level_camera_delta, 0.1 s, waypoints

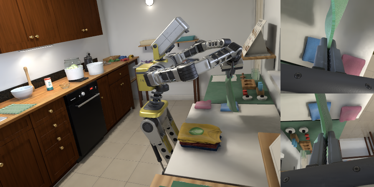R 485 364 1225, 10 82 56, -99 4 13, 5. L 547 399 1416, -8 93 -36, -96 3 28, 3. Base. Camera 1501, -4 31 95, 99 14 0

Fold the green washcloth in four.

R499502501502504500502 L501498502503502499497 B500500500
